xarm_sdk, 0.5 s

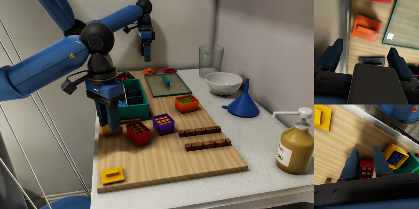R 343 -237 100, 1 1 -100, -62 78 0, 30. L 529 357 107, 0 0 -100, 0 -100 0, 94. Base. Camera 369 -827 445, 16 88 -45, 98 -18 -2
right.set_servo_cartesian([343.1, -236.7, 100.2, -179.9, 0.9, -141.4])
right.set_gripper_position(267)
left.set_servo_cartesian([528.5, 357.5, 107.3, 180.0, 0.0, 0.0])
left.set_gripper_position(850)
base.move(0.0, 0.0, 0.0)

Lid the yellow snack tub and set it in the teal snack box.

right.set_servo_cartesian([341.1, -349.9, 75.6, -180.1, 0.0, -173.1])
left.set_servo_cartesian([528.8, 357.3, 107.1, 180.0, 0.0, 0.0])
base.move(-0.1, 0.1, 0.0)
